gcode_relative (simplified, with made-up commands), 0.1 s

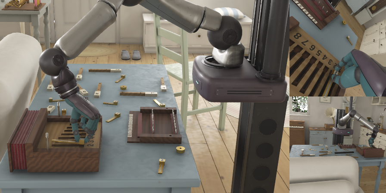R 517 282 858, 18 16 -97, -98 0 -18, 2, tips 16 35 124, 16 59 125, 7 45 62, -11 43 56, -22 42 51. Base. Camera 397 1419 1431, -5 -93 -36, -100 4 2

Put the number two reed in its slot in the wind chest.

G91 G1 X0.3 Y-1.1 Z-1.0 A-0.3 B-1.3 C0.5 S0.0
